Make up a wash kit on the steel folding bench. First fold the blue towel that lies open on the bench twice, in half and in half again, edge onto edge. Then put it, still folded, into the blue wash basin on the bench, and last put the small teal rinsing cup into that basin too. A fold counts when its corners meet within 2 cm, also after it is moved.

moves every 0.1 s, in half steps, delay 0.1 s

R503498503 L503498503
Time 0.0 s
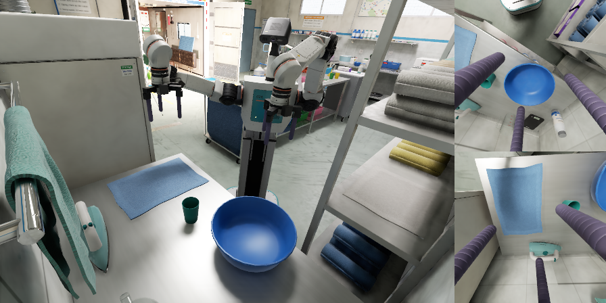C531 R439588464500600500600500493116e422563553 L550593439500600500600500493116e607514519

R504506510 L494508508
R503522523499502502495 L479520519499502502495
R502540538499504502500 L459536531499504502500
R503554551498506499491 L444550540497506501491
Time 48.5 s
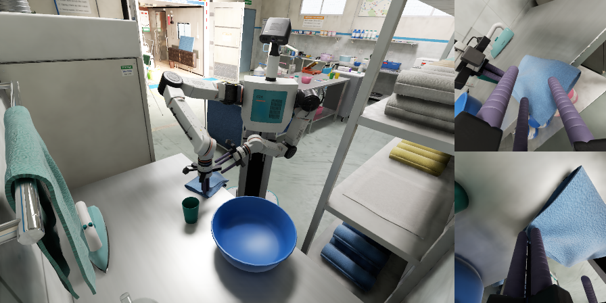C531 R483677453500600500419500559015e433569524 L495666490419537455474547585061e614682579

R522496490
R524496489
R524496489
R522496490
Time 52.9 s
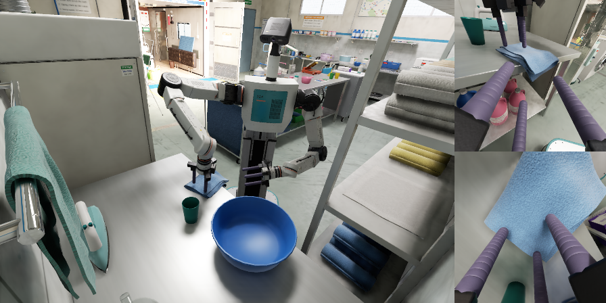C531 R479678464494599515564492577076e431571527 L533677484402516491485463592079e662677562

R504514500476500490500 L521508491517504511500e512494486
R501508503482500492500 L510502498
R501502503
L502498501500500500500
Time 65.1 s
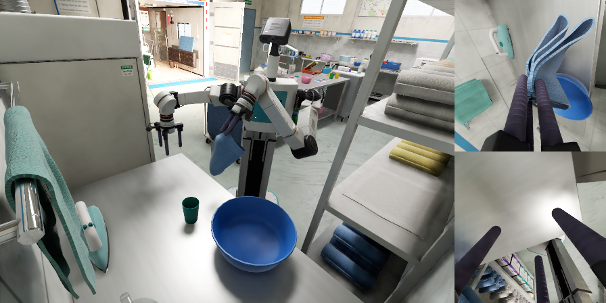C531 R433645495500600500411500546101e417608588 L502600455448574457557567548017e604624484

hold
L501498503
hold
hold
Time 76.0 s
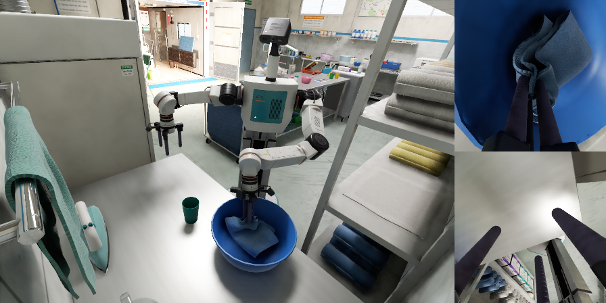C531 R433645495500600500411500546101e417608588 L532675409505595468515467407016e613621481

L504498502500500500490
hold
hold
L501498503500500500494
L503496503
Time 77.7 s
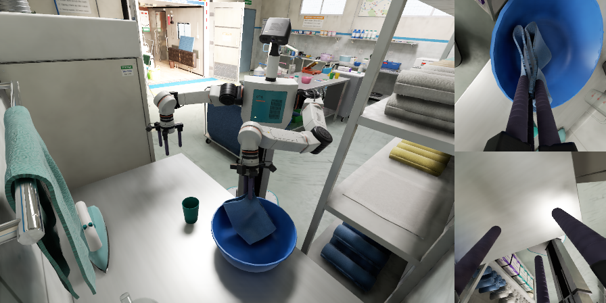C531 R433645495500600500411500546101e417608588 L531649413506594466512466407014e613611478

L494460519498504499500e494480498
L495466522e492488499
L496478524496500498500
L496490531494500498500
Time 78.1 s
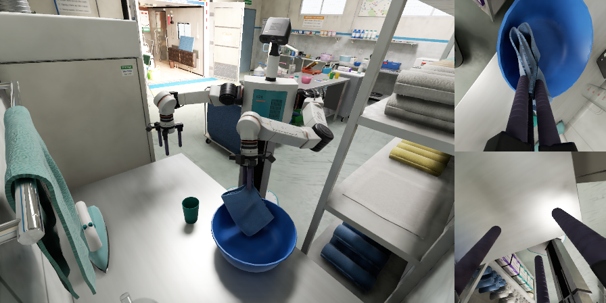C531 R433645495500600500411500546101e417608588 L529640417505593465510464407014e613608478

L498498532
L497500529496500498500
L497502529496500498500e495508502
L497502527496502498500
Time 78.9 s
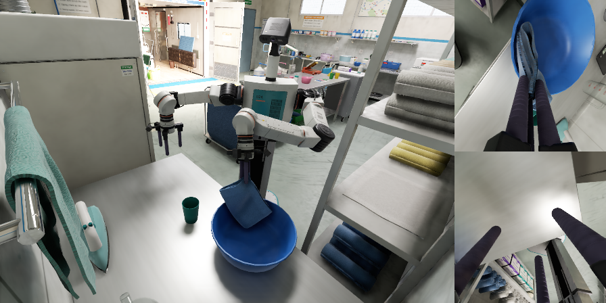C531 R433645495500600500411500546101e417608588 L527640426507592460509460409014e614608477

hold
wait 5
L504508500499500502500
L507520494499498502500
L508526492502498501500
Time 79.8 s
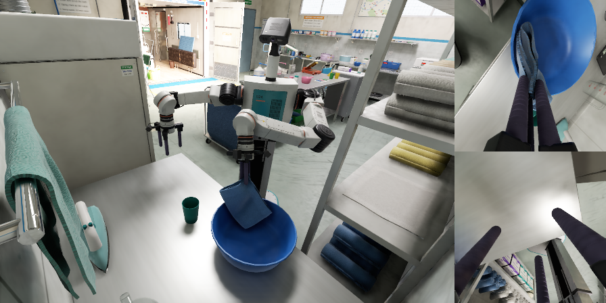C531 R433645495500600500411500546101e417608588 L527642426506592460510460409014e615608477

L508524492e496520505
L508524492501500503500e498524506
L508524492e498518504
L508522492502498501500e497510503
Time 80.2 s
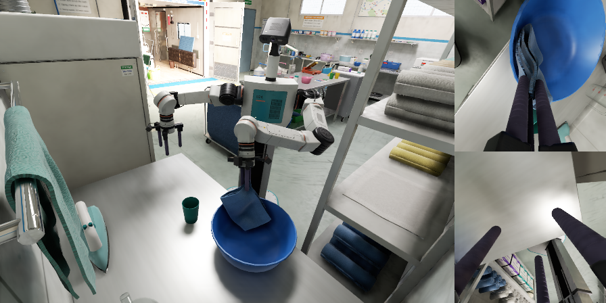C531 R433645495500600500411500546101e417608588 L528648423506592462511462408014e615613478

L507524494502498501500e494514504
L505524493503498503500e497512503
L506522492503498503500e498512504
L508522492504498502500e494512504
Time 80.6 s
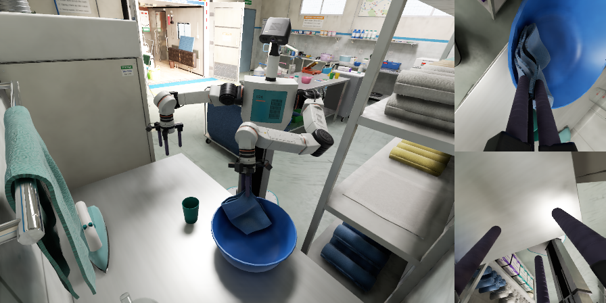C531 R433645495500600500411500546101e417608588 L529653422506593464513463408014e616615479

L507522494504498502500e490514504
L505522493
L505518493501498503500
L506510496
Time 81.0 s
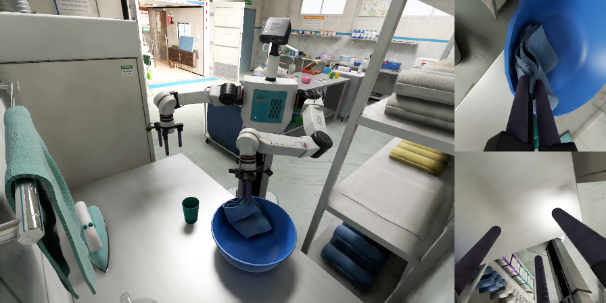C531 R433645495500600500411500546101e417608588 L530659419505594466514466407014e615618480

L504502502502498501500
hold
hold
hold
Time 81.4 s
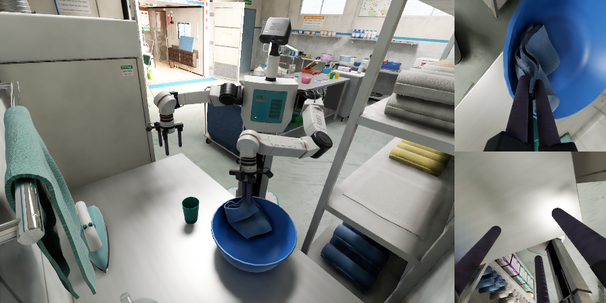C531 R433645495500600500411500546101e417608588 L530660419505594467515467407014e616618480

L503476499498502499500
L503454497e493478495
L503440497496504500500e496476494
L502436494496504500500e493476495
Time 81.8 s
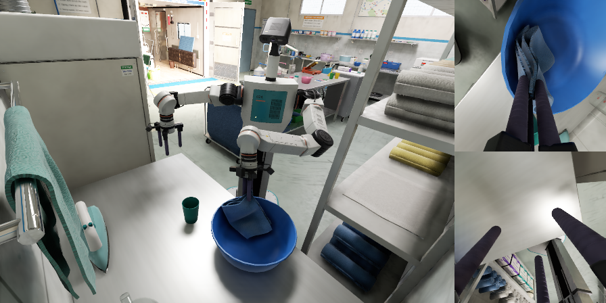C531 R433645495500600500411500546101e417608588 L530654418505594466514466407014e615616479

L503432488494504500500e490468494
L502432484494504500500e490464494
L504434476492504499500e487466495
L505434467492504499500e486466496
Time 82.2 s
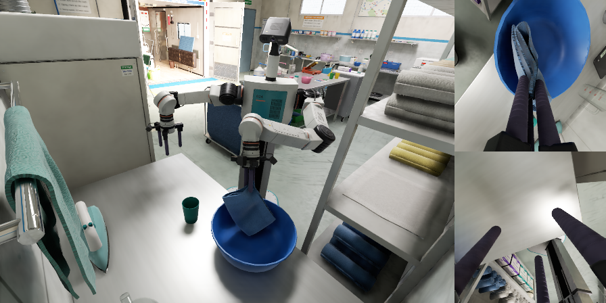C531 R433645495500600500411500546101e417608588 L530640415504592462511462408014e615609478

L504434460489504500500e488464497
L505434457487506501500e486468496
L509438454487506501500e488470497
L511440448486504503500e492472499
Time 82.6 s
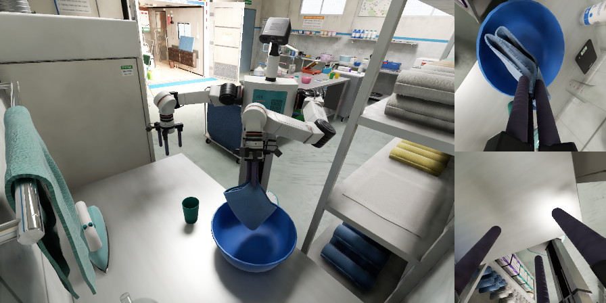C531 R433645495500600500411500546101e417608588 L531626405503589455508455411014e613602477

L516444442481502503500e494476498
L519448439480502502500e501478498
L522450438481502503500e503478499
L523452436481502505500e501482498
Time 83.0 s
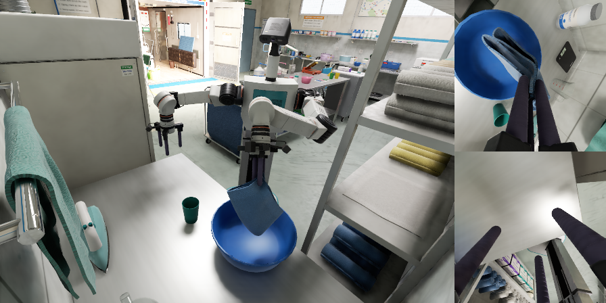C531 R433645495500600500411500546101e417608588 L534616394501584446507446416014e613596476

L523460434479502504500e503482497
L524468432479500504500e504484500
L522478433481500503500e496488498
L521488435484502502500e491492501
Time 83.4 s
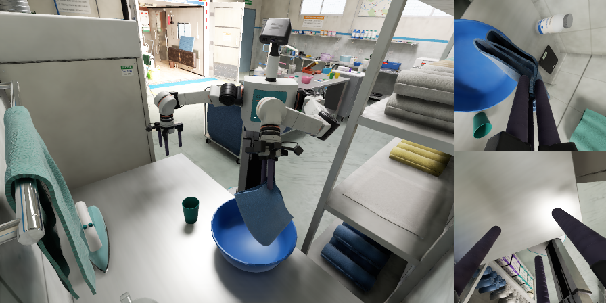C531 R433645495500600500411500546101e417609588 L538608378498576435508436424014e614592476

L520496437484500502500e488498502
L520500437484500502500
L522502438485500500500
L523500440485500500500
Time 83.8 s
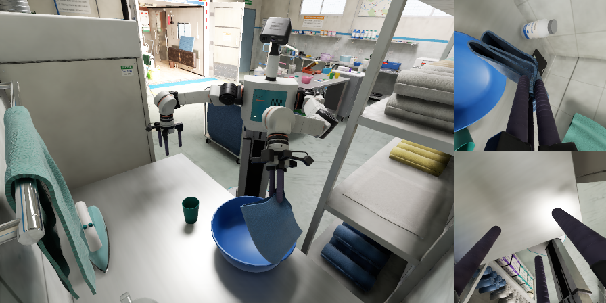C531 R433645495500600500411500546101e417608589 L543607362497568427508427432014e612589476

L518500447487500501500
L513500458488500502500
L509498478
L505498498496500500500
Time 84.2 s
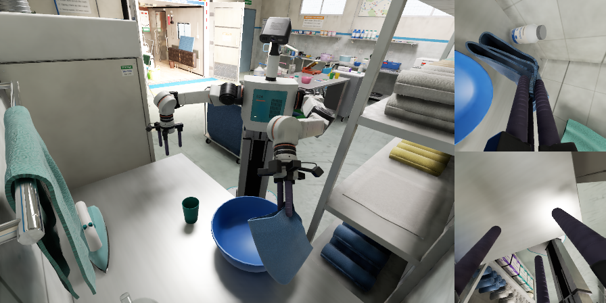C531 R433645495500600500411500546101e417608589 L546607350497562422508422438014e607586477

hold
hold
hold
hold
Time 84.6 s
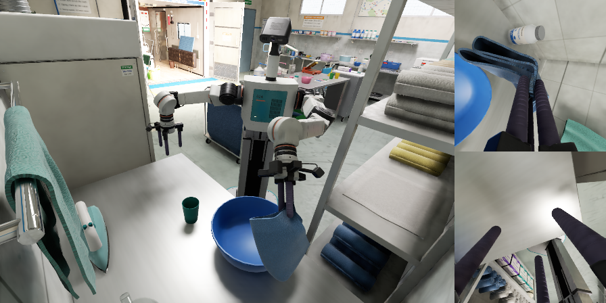C531 R433645495500600500411500546101e417608589 L546607350497562421508422438014e608587477

L500500504
L500500504
hold
hold
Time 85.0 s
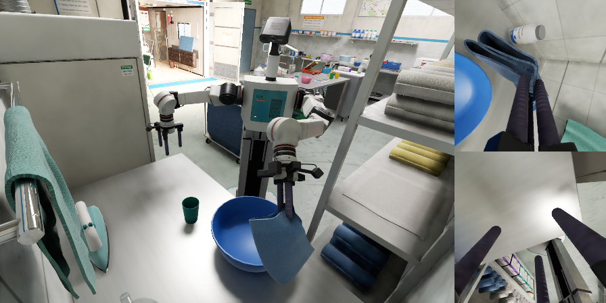C531 R433645495500600500411500546101e417608589 L546607350497562421508422438014e607587477

hold
hold
hold
hold
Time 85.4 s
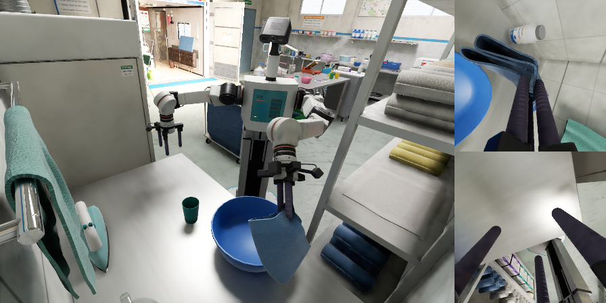C531 R433645495500600500411500546101e417608589 L546607350497562421508422438014e607587477

hold
hold
hold
hold
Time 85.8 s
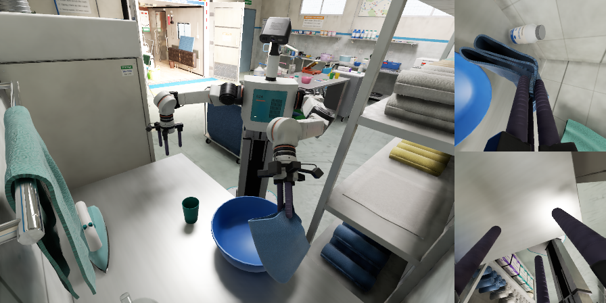C531 R433645495500600500411500546101e417608589 L546607350497562421508422438014e607587477

hold
hold
hold
hold
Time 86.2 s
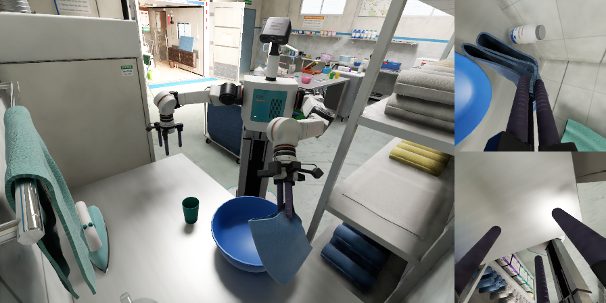C531 R433645495500600500411500546101e417608589 L546607350497562421508422438014e607587477

hold
hold
hold
hold
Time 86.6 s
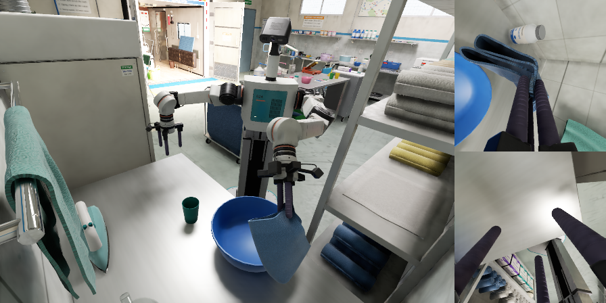C531 R433645495500600500411500546101e417608589 L546607350497562421508422438014e607587477

hold
L505502504
L505518504e492514499
L505536504e493526501
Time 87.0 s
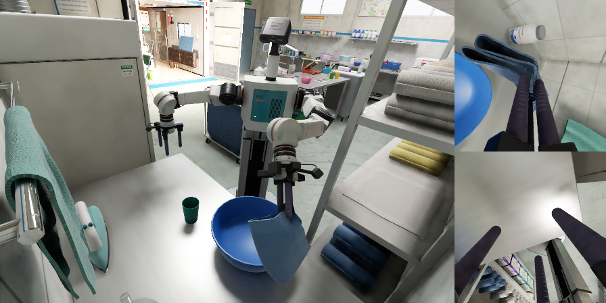C531 R433645495500600500411500546101e417608589 L546608350497562421508422438014e607587477

Re499498493 L503548503500500500500e496528500
L504550502e494524500
L505550504e496526500
Re499498497 L507556505500500500500e497530503
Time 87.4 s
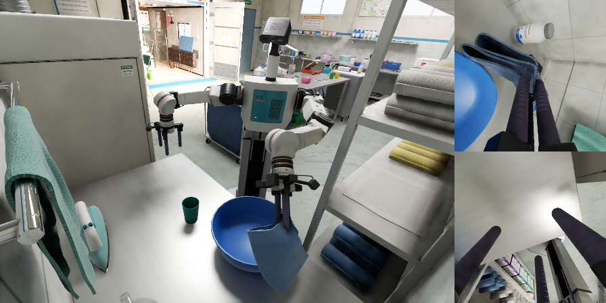C531 R433645495500600500411500546101e417608588 L546619350498562422508422438014e608592477

L503552508e500524500
L503548514502500501500e501526498
L497534527504498502500e508522501
L492526540e509526499
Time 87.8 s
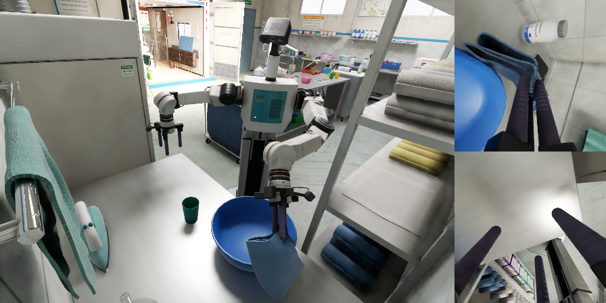C531 R433645495500600500411500546101e417609588 L546630351497563422508423437014e610599477

L490522544503496499500
L493524543504496500500
L493528538504496500500
L493530536504496500500
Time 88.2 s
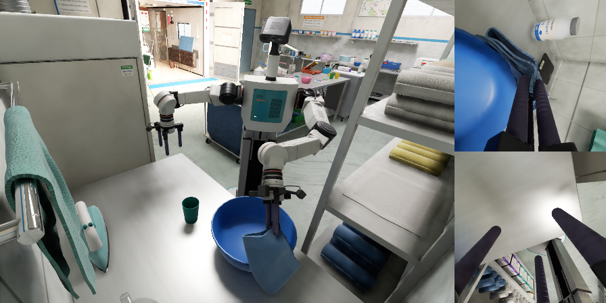C531 R433645495500600500411500546101e417608589 L544637360499565424510425435014e615604477

L492532534504496500500
L493534532506496500500
L493536532507496499500e487520505
L494536530507496499500e486524507
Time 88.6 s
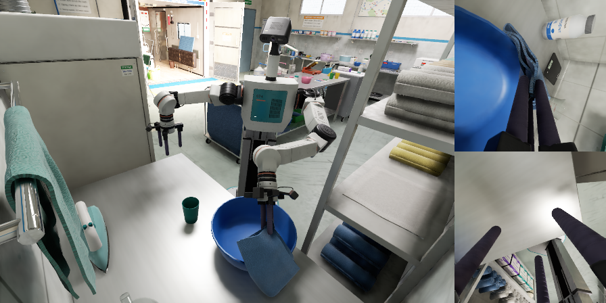C531 R433645495500600500411500546101e417608589 L542644366502568427512427433014e616608477

L497536529507496499500
L497536529507496499500
L495536528509496499500
L495534528509496499500
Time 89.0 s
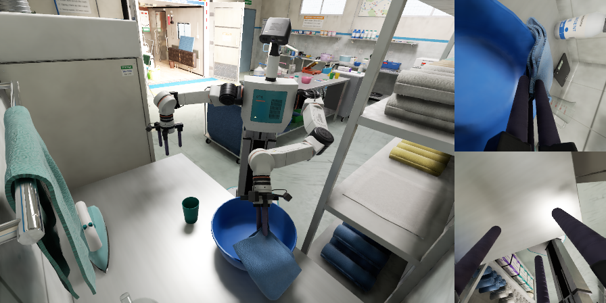C531 R433645495500600500411500546101e417608588 L540653373505572431513431429014e615612478

L495534526509498499500e484518508
L495536526509498499500
L495534528511496500500
L495530528511496500500
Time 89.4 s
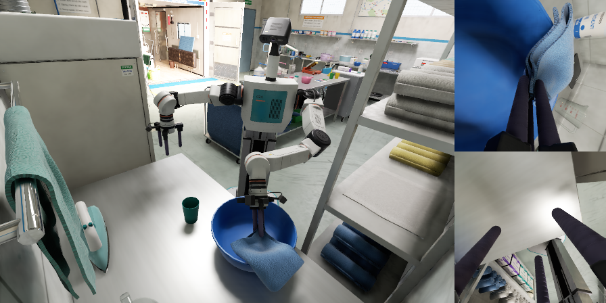C531 R433645495500600500411500546101e417608588 L538662378507576436514435425014e613616480

L496528531511496500500
L496526531513494501500
L494522530513494501500
L494518530513494501500e476510510
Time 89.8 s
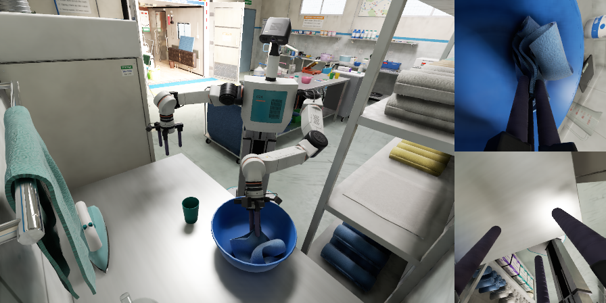C531 R433645495500600500411500546101e417608588 L537667384508581442516441421014e610618481

L495514533513496501500
L494512534513496501500
L492508534512496503500
L492506534510496502500
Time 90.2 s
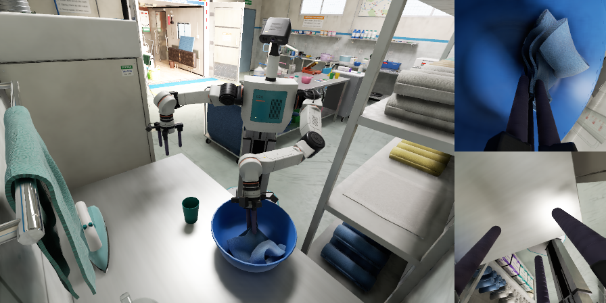C531 R433645495500600500411500546101e417608588 L535672391510586450520449416014e608620482

L495504533510496502500
L495504533510496502500e486510507
L493502532510496502500
L492504534509496499500
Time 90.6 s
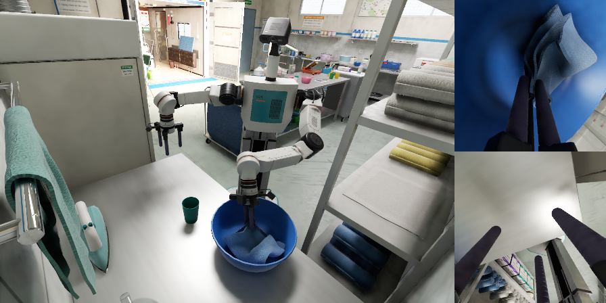C531 R433645495500600500411500546101e417608588 L533673397510589456523455414014e607621482

L495502533508496501500
L497502529508496501500
L499500517
hold
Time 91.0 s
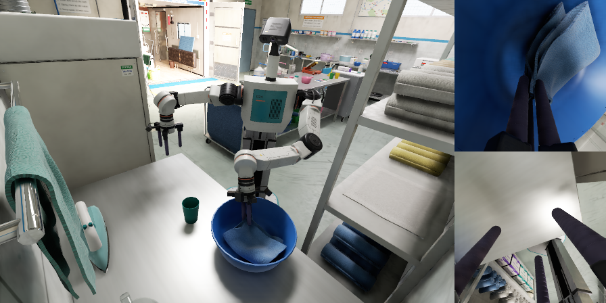C531 R433645495500600500411500546101e417608588 L531674404511592462525461412014e606623483

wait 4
L504496502
hold
hold
hold
L504474502501502503500
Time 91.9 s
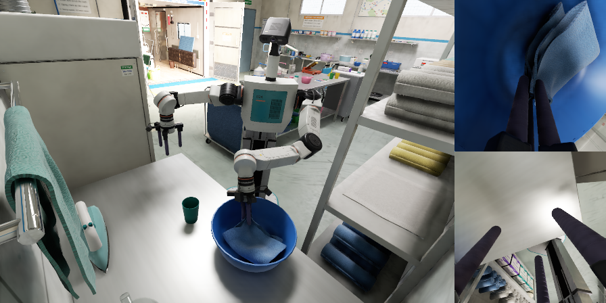C531 R433645495500600500411500546101e417608588 L531674404511592462525461412014e606622483

L504450502e500486496
L503434499501502503500e498478495
L503432499499504502500e495474491
L503426497499506502500e498470490
